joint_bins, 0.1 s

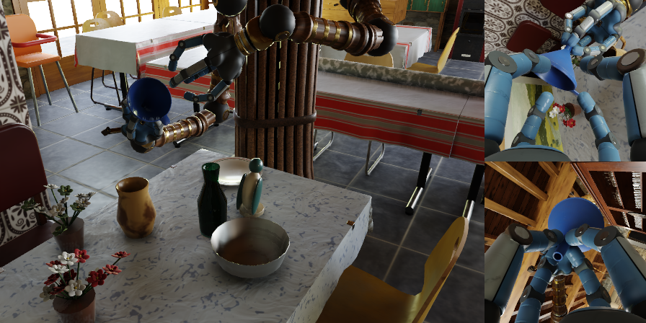R joints -15 -11 62 104 147 -56 113, 520 -579 422, 74 6 67, 40 76 -51, 12, tips 0 -17 178, 15 -1 178, 0 14 177, -15 -1 179. L joints -11 78 -68 63 -68 62 -152, 588 -470 510, -35 -77 -53, -85 50 -16, 60, tips 0 40 179, 39 0 179, 0 -39 179, -39 0 179. Torso joints 421. Camera 1661 -555 816, -87 20 -45, 22 98 0

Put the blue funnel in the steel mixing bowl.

128 128 128 128 128 128 128 0 128 128 128 128 128 128 128 128 128 128 128 128 129 128 128 129 128 128 128 77 128 128 128 128 128 128 128 128 128 128 128 128 128
